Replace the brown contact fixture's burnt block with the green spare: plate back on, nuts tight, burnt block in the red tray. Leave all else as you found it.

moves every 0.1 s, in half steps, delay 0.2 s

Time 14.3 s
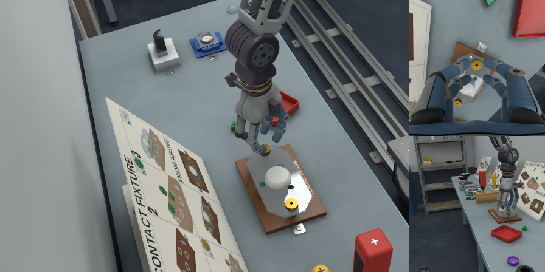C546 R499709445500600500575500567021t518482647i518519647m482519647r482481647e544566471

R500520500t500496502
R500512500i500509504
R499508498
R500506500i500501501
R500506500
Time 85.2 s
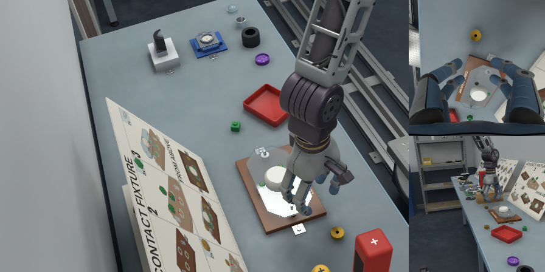C546 R519707407500600500414500449051t518466647i518533646m482534647r482467647e560569449

R456502556502610499500
R460504554502606499500
R463506548501596502500
R477510529501562502500
R489514513500526500500
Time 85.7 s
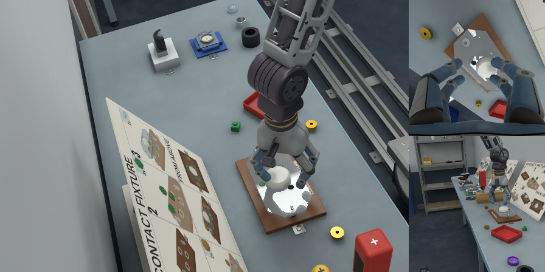C546 R508708422501600500411501546051t518466647i518534646m482534647r482466647e552569458

R497510502
hold
hold
hold
hold
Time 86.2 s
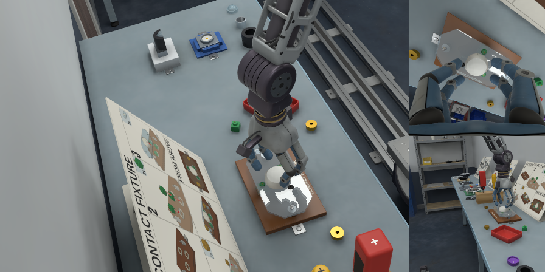C546 R504710426500600500428500570051t518466647i518534646m482534647r482466647e549570460

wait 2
R500506500500502500500t500501500i500499500m500499500r500501500
R500512500
R500520500
R500524500
R500524500
R500520500
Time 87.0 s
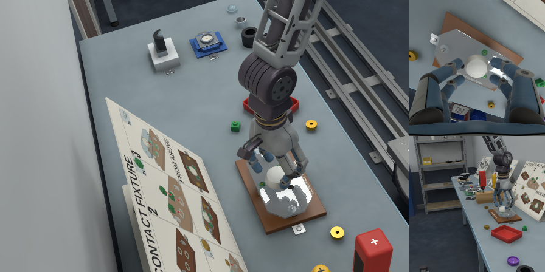C546 R504712426500600500428500570050t518467647i518533646m482533647r482467647e549572459

R500512500
R500506500
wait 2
R500504500t500504500i500497500m500497500r500503500
Rt500505500i500496500m500496500r500505500
Rt500505500
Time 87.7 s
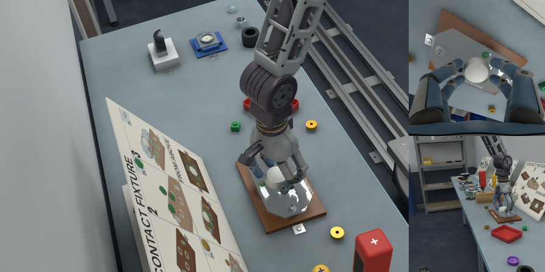C546 R504716426500600500429500570049t518467647i518533646m482533646r482467646e548575459

Rt500505500i500496500m500495500r500505500
Rt500500499i500496500r500505500
Ri500496500m500496500r500500501
R500504500t500499500i500496500m500501500r500499500
Ri500496500m500501500
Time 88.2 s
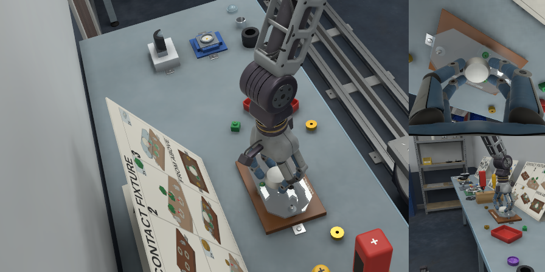C546 R504716426500600500428500570040t518471646i518528646m482529646r482471647e548575459

Ri500499500m500499500r500502500
Rt500509498i500487497m500486497r500515497
Rt500518494i500475491m500474491r500527491
Rt500523492i500468487m500467487r500534487
Rt500521492
R500502500
R500498500
R500494500t499519493i500469487
R500486500
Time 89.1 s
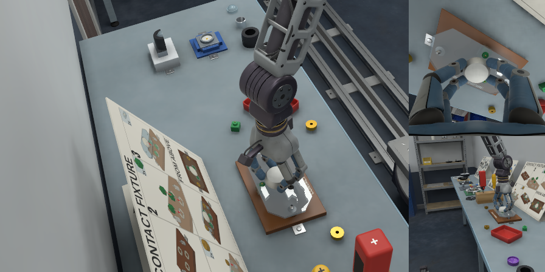C546 R504716426500600500429500570034t519475646i518525646m482526646r482473646e548576459

R503478500
R518470504
R537466510
R563474516
R585490522
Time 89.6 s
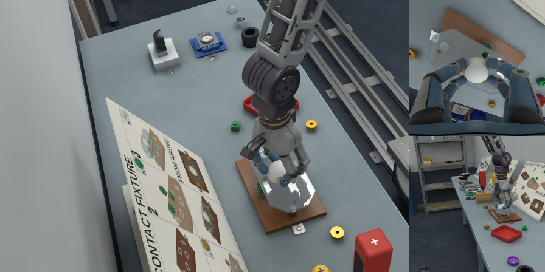C546 R507711427500600500428500570034t519475646i518525646m482526646r482473646e549571459

R598498526502502499500
R596502527
R581516523
R562532517
R536548509
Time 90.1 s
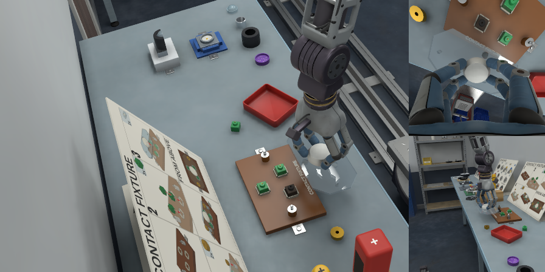C546 R530709433500600500429500571034t519475646i518525646m482526646r482473646e557559458

R512554503
R500548500
R500534500
R499518498
R500510500t500515495i500476492m500476492r500525492
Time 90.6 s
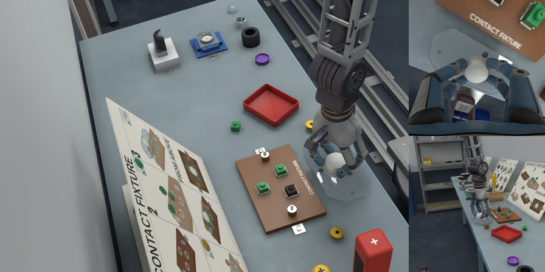C546 R536722435500600500429500571034t519475646i518525646m482526646r482473646e556567454

Rt500505499i500492498m500492498r500509498
R500500500t500499500i500500501m500500501r500500501
Ri500501500m500501500r500499500
hold
Rt500500499i500501499m500500499r500500499
Rt500497500i500502500m500502500r500498500
Rt500496500i500504500m500504500r500496500
Rt500496500i500504500m500504500r500496500
R500500500t500499500i500504500m500504500r500496500
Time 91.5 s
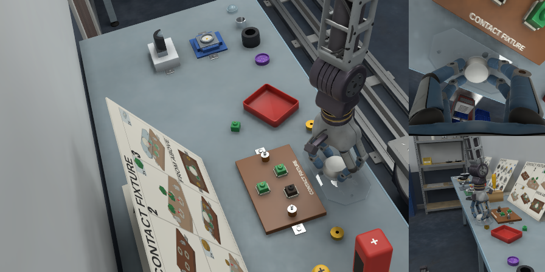C546 R536723435500600500429500571040t519472646i518527646m482528646r482471646e556569453

R500492500r500498500
R500480500i500501500m500500499r500501500
R500464500t500499500m500499500r500501500
R496452498498502504500t499500501i500500501m500500501r500501501
R475446489484514519500t499504501i500496501m500497501r500504501
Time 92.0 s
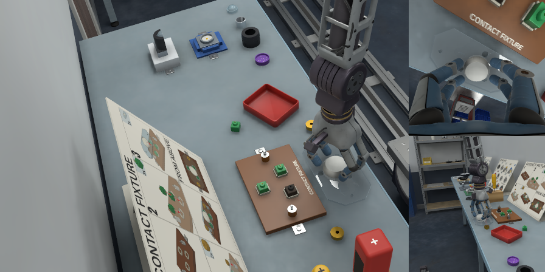C546 R536721435500600500429500571047t519469646i518532646m482533646r482467646e556567453

R454450477468526535500t500508501i500492501m500493501r500507501
R434464466456538549500t500505500i500495500m500490500r500505500
R424478459452544559500t500505500i500495500m500495500r500506500
R422488457460544568500t500501500i500499500r500502500
R432492457477542571500t500507498i500491498m500493498r500510497
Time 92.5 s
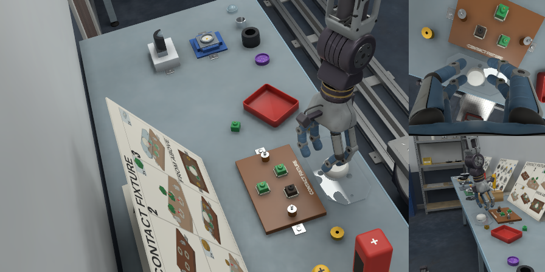C546 R526709430477595481442502582035t519475647i518526647m482526647r482473647e559557457

R451508469489534557500t500502500i500498500m500498500r500503500
R469526481491524539500t500506498i500492498m500492498r500508498
R483530490494512522500t500498501i500501501m500501501r500498501
R496524495
R500514500i500503501
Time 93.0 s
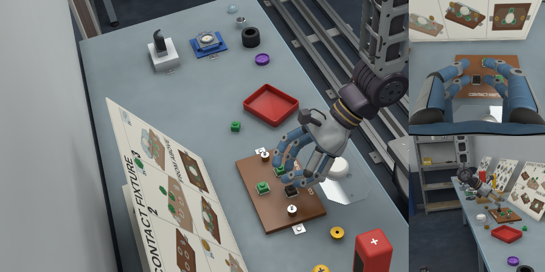C546 R509708420428565478471500596024t518480646i518520646m482520646r482480646e563573443

hold
R500502500
hold
hold
hold
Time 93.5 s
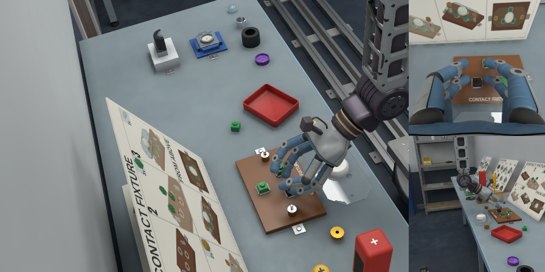C546 R509711420425562478473500596028t518478647i518522647m482521646r482478646e563578441

hold
R500504500t500501500r500501500
R500510500
R502516499
R502520499
R502520499
R500518500t500502500i500498500m500499500r500501500
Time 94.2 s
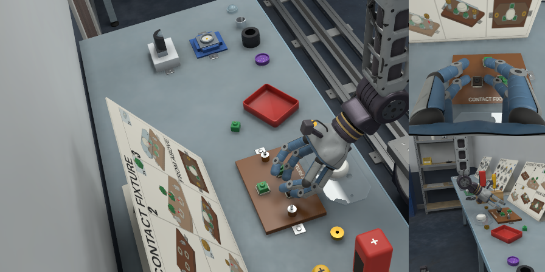C546 R509714419425562478473500596027t518479647i518522647m482521646r482479646e562581441

R500512500t500505500i500495500m500495500r500505500
R500506500t500505500
R500502500t500505500i500495500m500495500r500505500
Rt500505500i500495500m500495500r500505500
Rt500505500i500495500m500499500r500501500
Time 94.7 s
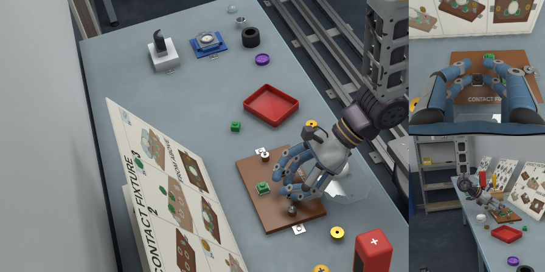C546 R509717419425562478473500596018t518484647i518518647m482518647r482483646e562583440

Rt500505500i500495500r500499500
Rt500505500i500495500
Rt500505500i500495500
Rt500505500i500495500r500501500
Ri500495500
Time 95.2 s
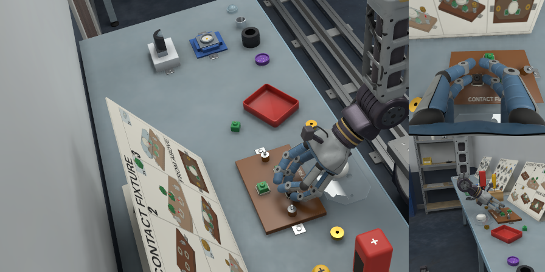C546 R509717419425562478473500596003t518492647i518511647m482517647r482482647e562583440

Rt500502499i500497499m500496499r500504499
Rt500505497i500492496m500490497r500509497
Rt500503498i500496497m500494498r500506498
hold
Rt500502499
hold
